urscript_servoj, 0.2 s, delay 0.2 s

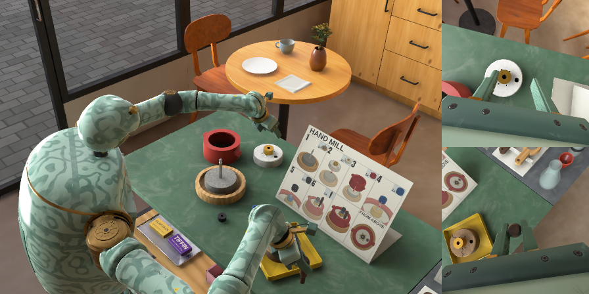R joints 108 64 -88 113 -143 95 33, 579 -339 990, 54 -12 -83, -20 -98 1, 21. L joints 98 33 -85 54 82 -79 -105, 758 357 918, 50 24 -83, 43 -90 0, 60. Torso joints 238. Base. Camera 115 -1107 2034, 23 77 -60, 96 -29 0
servoj([1.8822, 1.1256, -1.5300, 1.9723, -2.4980, 1.6628, 0.5735]) # right
rq_move(207) # right
servoj([1.7063, 0.5709, -1.4912, 0.9499, 1.4284, -1.3835, -1.8262]) # left
rq_move(115) # left
set_torso([0.238])
set_base([0.000, 0.000, 0.0000])

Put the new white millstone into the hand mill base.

rq_move(255) # right
servoj([1.6061, 0.5178, -1.4928, 0.7745, 1.3361, -1.2193, -1.8849]) # left
set_base([0.000, 0.000, -0.0002])
